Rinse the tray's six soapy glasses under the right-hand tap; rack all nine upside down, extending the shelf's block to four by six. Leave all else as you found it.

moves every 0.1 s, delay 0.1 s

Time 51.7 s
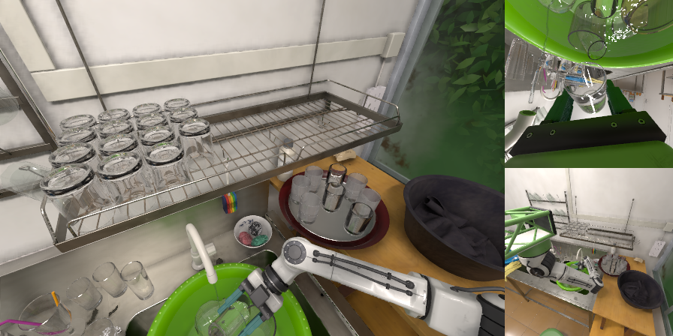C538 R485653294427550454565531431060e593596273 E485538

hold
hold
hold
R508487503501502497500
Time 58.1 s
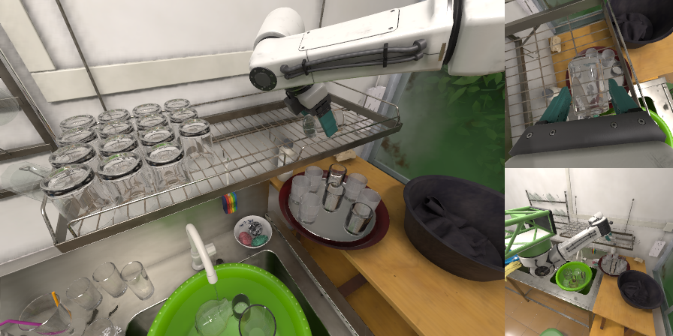C538 R542564373556580523538500408071e571505301 E485538

R499498499505500488500
R500499499503500493500
R500500500
hold
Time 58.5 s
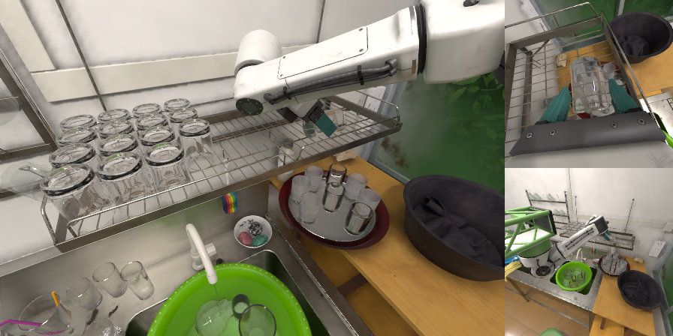C538 R542563373569567529539500408071e566504302 E485538

R500500500500500500460
R500500500500500500460
R500500499500500500460
R500500499500500500460
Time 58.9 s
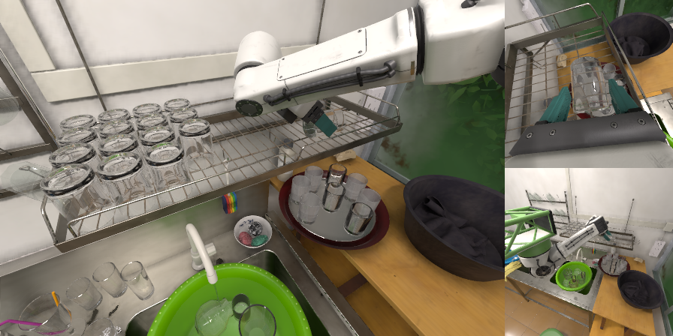C538 R542563373569567529539500408067e565505302 E485538

R500499500499500500460
R500499500499500500490
R500499500500500500490
R500500499501500500490
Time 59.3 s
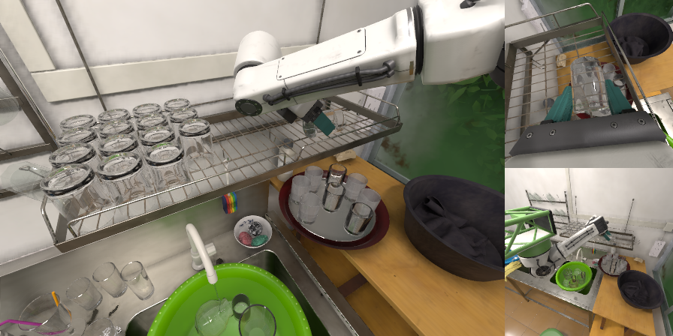C538 R542563373569567528538500408059e565505302 E485538

hold
hold
hold
hold
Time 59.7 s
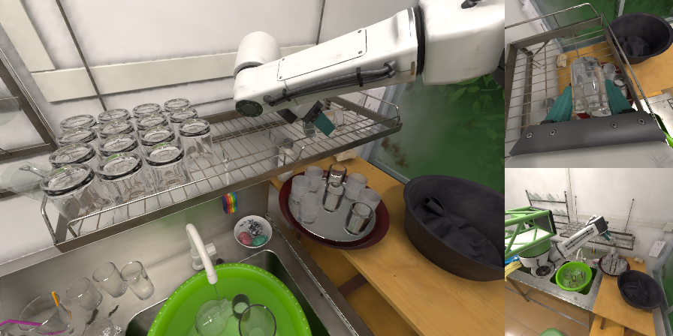C538 R542563373569567529539500408059e565505302 E485538

hold
hold
R500495499498501505500
R499489498496503510500
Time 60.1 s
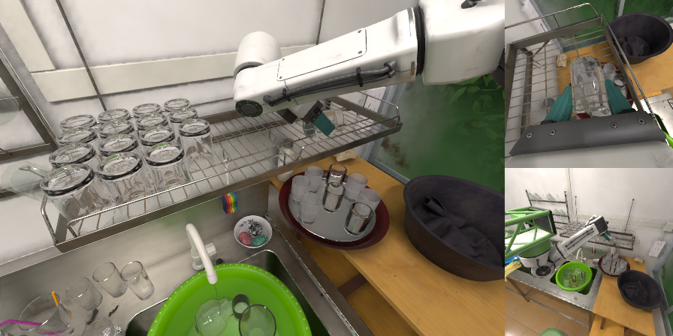C538 R542563373569567529539500408059e565505302 E485538

R499484498495504515500
R497483497494505517500
R496483495494506517500e509491495
R493485493495506517500e509491495
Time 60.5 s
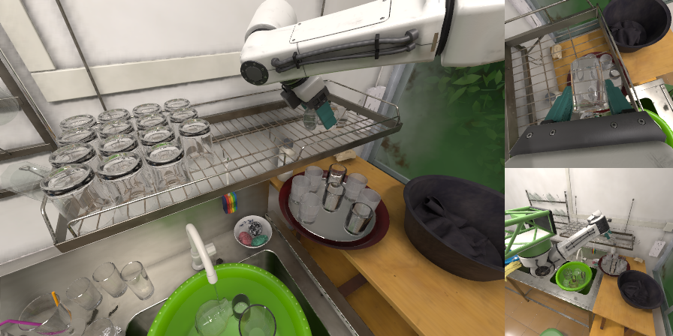C538 R541558372556580520533501406059e570502300 E485538

R490487492496506518500e511494495
R488490490496506518500e512497496
R485492488497507518500e513498496
R483494487498507518500e515499496
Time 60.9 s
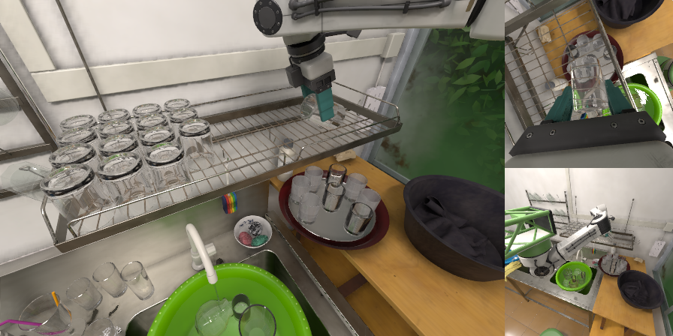C538 R537553369535593510525502403059e574500298 E485538

R483495487498507518500e517500495
R483495487497507518500
R482494486497507518500
R482495486498507518500
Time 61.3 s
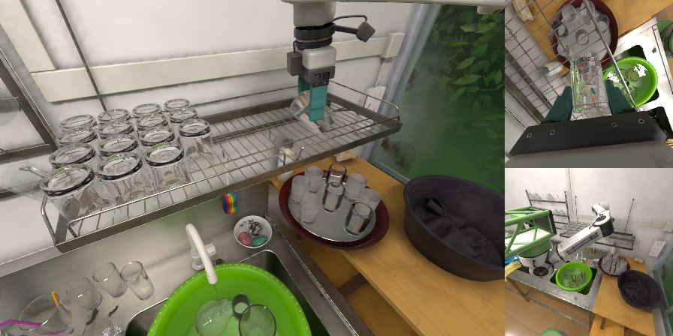C538 R530551364510599505514504401059e581500296 E485538

R480495486498507517500
R478496485498507518500e521518498
R475497483499507518500e522521498
R473499480499508518500e522518496
